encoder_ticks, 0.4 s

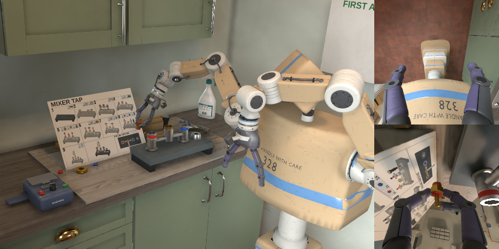R joints 39 133 -82 79 -19 45 -11, 133 -781 162, 51 -13 -85, 5 99 -12, 19, tips 0 -17 145, 0 18 146. L joints 155 -15 -112 83 -49 66 -70, 284 -32 273, 0 0 -100, 0 -100 0, 126, tips 0 75 146, 0 -74 147. Torso joints 518. Base. Camera 1208 716 864, -63 -69 -35, -75 66 6
2495,3556,1113,2945,1832,2559,1920,19,0,-17,145,0,18,146,3814,1882,770,2994,1486,2794,1256,126,0,75,146,0,-74,147,518,0,0,2048

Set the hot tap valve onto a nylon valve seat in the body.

2498,3554,1108,2939,1833,2564,1917,4,0,14,127,0,-28,114,3817,1880,775,2995,1484,2794,1260,126,0,75,146,0,-74,147,518,65,25,2047
